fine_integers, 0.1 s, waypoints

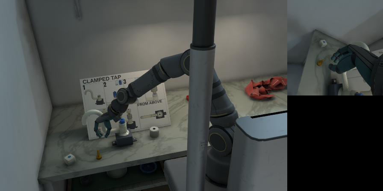R 347 402 114, -9 7 -99, 50 86 2, 12, tips 13 28 103, 20 53 104, 5 53 104. Base. Camera -541 378 742, 87 -16 -46, -20 -98 -6
34652,40196,11446,-7906,-29326,-747,1247,1324,2798,10283,1956,5273,10404,512,5337,10391,0,0,0

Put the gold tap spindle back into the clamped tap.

34355,43534,7341,-6254,-30807,-30,2015,1296,2253,10430,1985,5558,10528,517,5527,10512,3,0,0
